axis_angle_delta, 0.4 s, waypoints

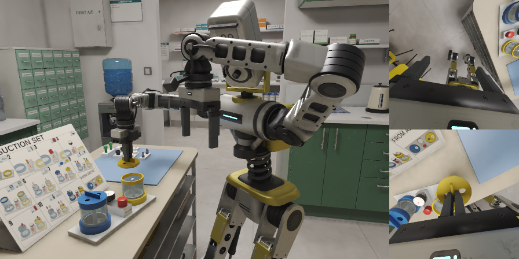R 398 -255 152, 0 -1 -100, -88 -47 0, 5. L 361 182 333, 0 0 -100, 0 -100 0, 110. Base. Camera 715 728 520, -51 -82 -25, -85 53 -1

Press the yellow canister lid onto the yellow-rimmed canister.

right position: 1.4 7.1 0.1; rotation: 0.18 0.01 0.98 2.3; gripper: 0.0
left position: 0.0 0.0 -0.1; rotation: -0.86 0.49 0.10 0.1
base: 0.0 0.0 0.0
